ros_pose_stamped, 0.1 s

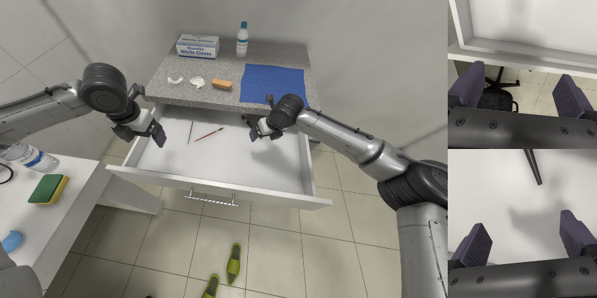R 603 -84 122, 22 15 -96, 46 -89 -3, 94. L 436 291 234, 0 0 -100, 0 -100 0, 94. Camera 226 12 604, 50 9 -86, 18 -98 0
right_pose: {position: {x: 0.6030, y: -0.0839, z: 0.1220}, orientation: {x: -0.964, y: -0.232, z: -0.124, w: 0.047}}
right_gripper: {position: 0.0940}
left_pose: {position: {x: 0.4356, y: 0.2905, z: 0.2339}, orientation: {x: -1.000, y: 0.000, z: 0.000, w: 0.000}}
left_gripper: {position: 0.0940}

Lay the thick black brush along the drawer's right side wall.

right_pose: {position: {x: 0.6282, y: -0.0698, z: 0.0908}, orientation: {x: -0.941, y: -0.290, z: -0.161, w: 0.061}}
left_pose: {position: {x: 0.4357, y: 0.2905, z: 0.2337}, orientation: {x: -1.000, y: 0.000, z: 0.000, w: 0.000}}
